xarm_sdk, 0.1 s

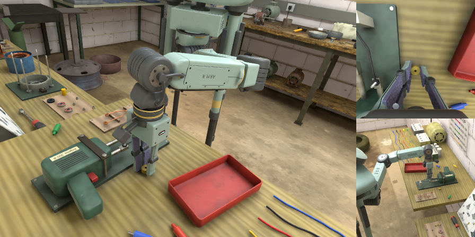R 783 60 923, 0 0 -100, 39 92 0, 19. Camera 1180 226 1336, -82 -21 -53, -31 95 11
arm.set_servo_cartesian([782.6, 60.2, 923.2, 179.9, -0.2, 157.2])
arm.set_gripper_position(136)

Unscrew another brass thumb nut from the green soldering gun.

arm.set_servo_cartesian([782.5, 60.2, 922.3, 179.9, -0.2, 157.3])
arm.set_gripper_position(242)
